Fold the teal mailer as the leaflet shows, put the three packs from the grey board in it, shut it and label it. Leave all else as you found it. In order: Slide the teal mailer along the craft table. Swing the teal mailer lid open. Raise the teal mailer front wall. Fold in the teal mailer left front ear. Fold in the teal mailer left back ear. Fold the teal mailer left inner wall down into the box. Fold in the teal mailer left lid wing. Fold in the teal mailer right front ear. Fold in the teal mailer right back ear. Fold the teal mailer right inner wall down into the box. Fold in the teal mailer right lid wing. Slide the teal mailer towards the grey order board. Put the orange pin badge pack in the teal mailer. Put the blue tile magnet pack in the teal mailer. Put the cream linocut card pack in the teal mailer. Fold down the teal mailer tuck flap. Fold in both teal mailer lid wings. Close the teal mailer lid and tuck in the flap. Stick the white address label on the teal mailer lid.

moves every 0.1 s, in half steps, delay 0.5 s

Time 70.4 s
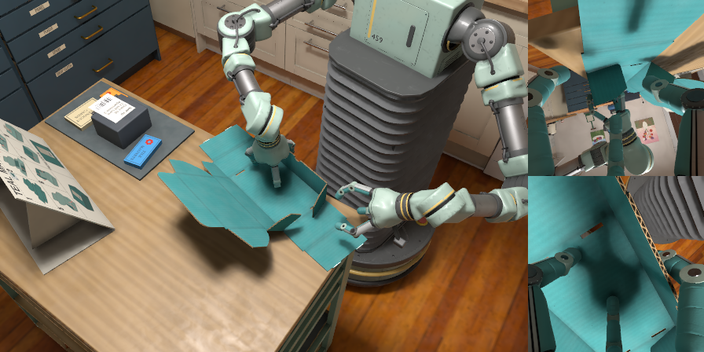C550 R505751469511597524593498465081t500446646i541522647m459518645e480683522 L548739423430559540459513410079t500540647i559466647m470482647e651724425

L525506478473542522500i490506500m499500500
L527506478472540520500i490506500
L527508478473540522500i490506500
L528514480472540520500i490506500
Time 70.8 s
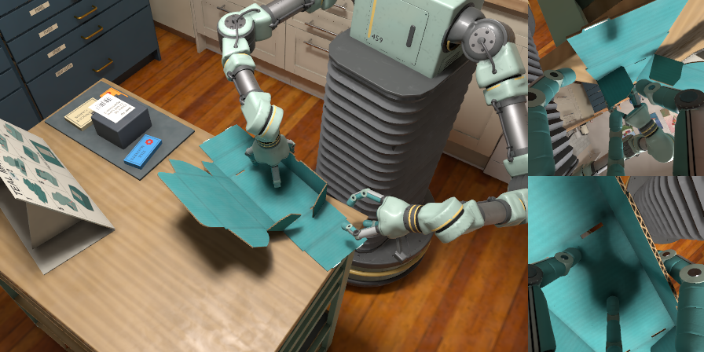C550 R505751469511597524593498465081t500446646i541522647m459518645e480683522 L552740419432557547440494420069t500535647i552470647m472484647e653721424

L526526480474538520500t500496499i496502499m504503498
L518548487480530515500t500485495i483510495m518510493
L509566495t500501500i497502500m499499500
L493558511t500504501i497502501
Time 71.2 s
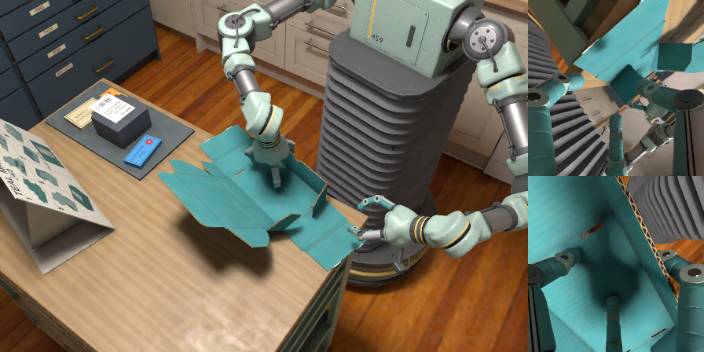C550 R505751469511597524593498465081t500446646i541522647m459518645e480683522 L557742416437556553426476438060t500534647i540477647m471483647e653717421

L479538525e484530512
L469514537i501499501
L465496541
L472462534
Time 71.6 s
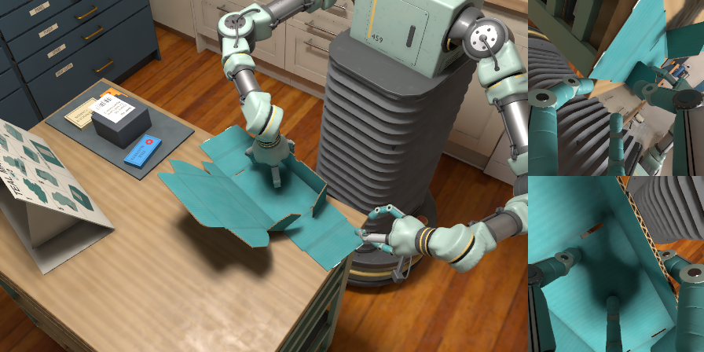C550 R505751469511597524593498465081t500446646i541522647m459518645e480683522 L561747413442557558419461457039t500526644i528484645m480488644e651716420

L479426525
L481398521
L479388525
L471388536
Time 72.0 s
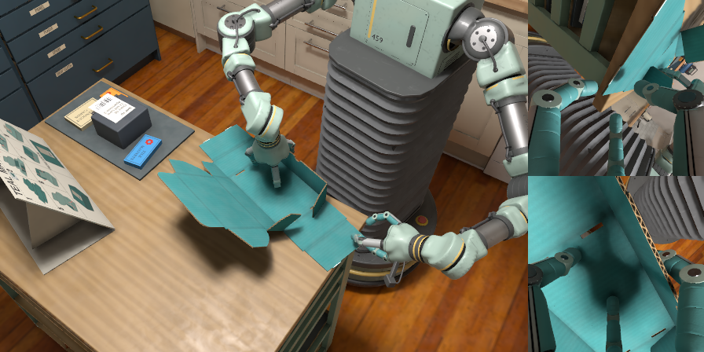C550 R505751469511597524593498465081t500446646i541522647m459518645e480683522 L558753416442557558418459459051t500533646i529483647m471483646e649720422

L464392543502502502500i498502499
L457402552510502511500e463502495
L453412557519502520500i496503499
L454430559528500528500
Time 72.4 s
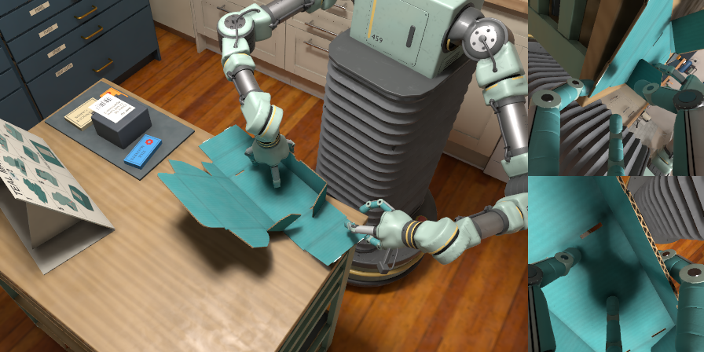C550 R504751469511597524593498465081t500446646i541522647m458518645e480683522 L555743420442558558418459459053t500533646i530482647m471483646e649717420

L455446557535500532500i496503499
L457462554539498531500
L456474550540498529500
L456488548543496520500
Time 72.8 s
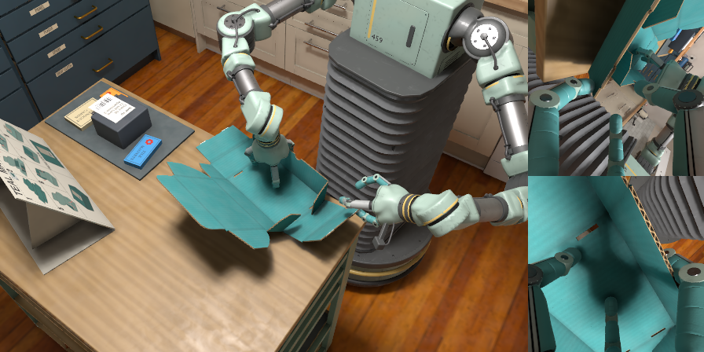C550 R504751469511597523593498465080t500446646i539519647m457517645e480683522 L549726427441555559419458459053t500533646i531482647m471483646e644716419

L455498542546496512500
L458506534546496500500
L463514525547498488500i499500500
L468516516546500480500i500500501
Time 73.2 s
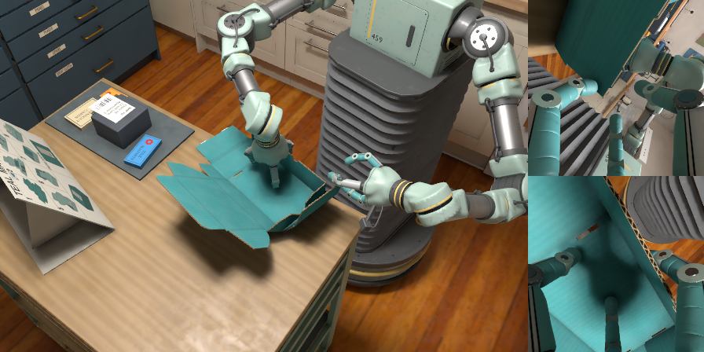C550 R504751469511597523593498464079t500446646i538519647m457517645e480683522 L542717436434534567426454451051t500533646i529484646m471483646e639725424

L469520510543500474500i501499501
L474522500540500470500
L476524487538502469500i504498501e468504502
L479526477536502467500e467498496
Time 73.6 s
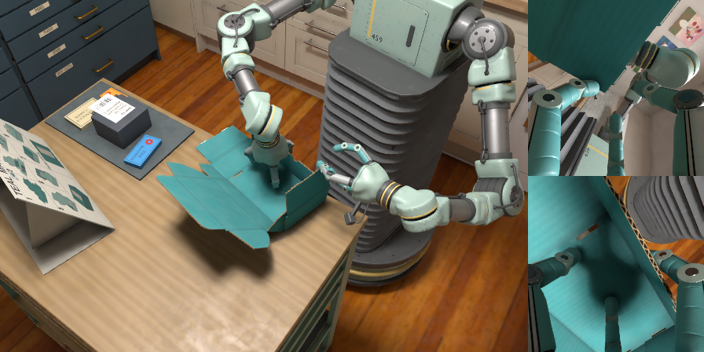C550 R504751469511597523593498464079t500446646i538519647m457517645e480683522 L535716442431513571430463439050t500533646i527485646m471483646e634734430

L478526473536502465500i506498502
L478526473536502465500i507499502
L480526472536502465500i508499502
L480526472536502465500i508500502
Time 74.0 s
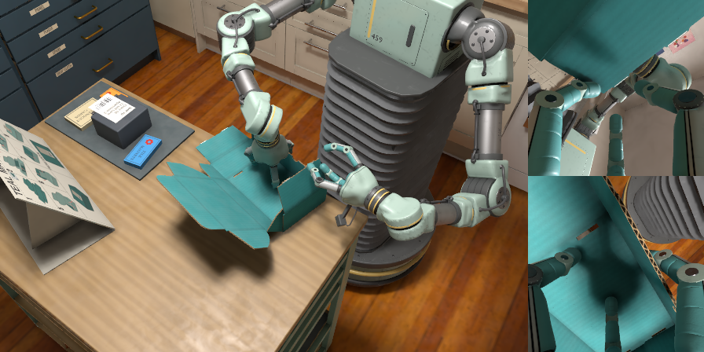C550 R504751469511597523593498464079t500446646i538519647m457517645e480683522 L531720443433505574426492433049t500533646i525484646m471483646e630736432

L480526472533502463500i509500501
L480524474529502464500i508501501
L483522476521502465500i508501501
L488518484503500465500i507502501
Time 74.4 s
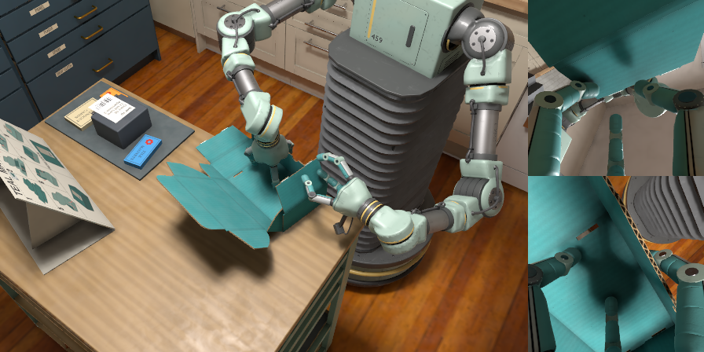C550 R504751469511597523593498464079t500446646i538519647m457517645e480683522 L528723439434503575426516435050t500533646i526483646m471483646e625735431

L494516489483498466500i507503501
L499516494469498468500t500502501i505503501
L499522496463500469500i504503501
L486538490468502474500t500503501
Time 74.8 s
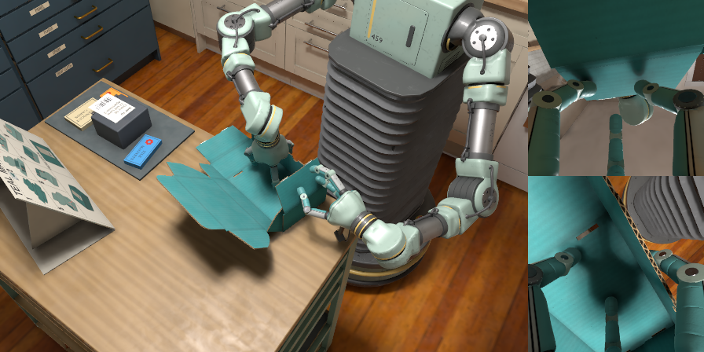C550 R504751469511597523593498464079t500446646i538519647m457517645e480683522 L526727434436501577431542441052t500533646i529481647m471483646e620732429

L471554478475502481500i502502500
L450558462485504490500t500503501i498501500
R497518508508500499500 L435552452t500504501i495499499m500501500
L442534459496504499500t500503501
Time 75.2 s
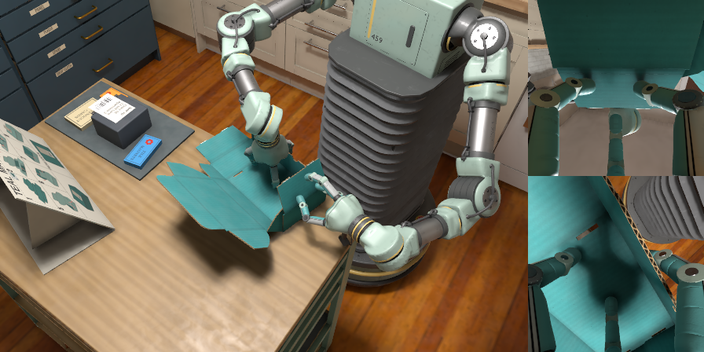C550 R504751468511597523593498464079t500446646i538519647m457517645e480683522 L525730432437518576439550438053t500532646i532482647m471483646e621726424

L461520477i496499499
L479508495498502498500m501504501
R499518508 Lt500499500m501505501
L494502503m501506500
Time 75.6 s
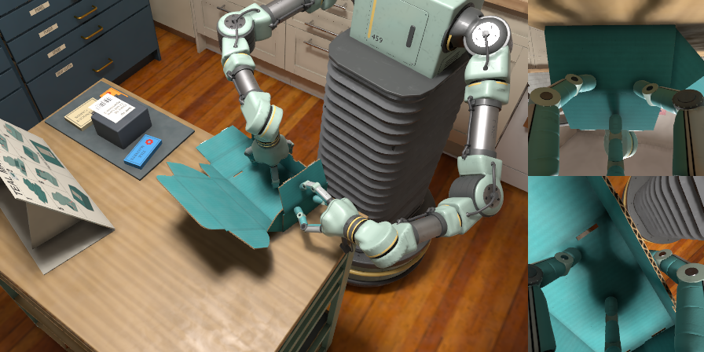C550 R504751469511597524593498464079t500446646i538519647m457517645e480683522 L521738427440533573443547433055t500533646i534485648m470481646e613721422

Lm501507500
hold
Lm501508499
Lt500499499m502508499
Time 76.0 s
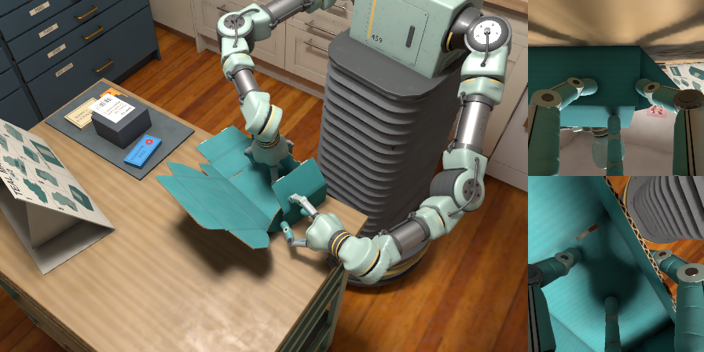C550 R504751469511597523593498464079t500446646i538519647m457517645e480683522 L516741423442533574442547433055t500536647i530483647m470479647e605717422

Lt500517500m500499500
Lt500529500m500499500
Lt500519501
Lt500511501
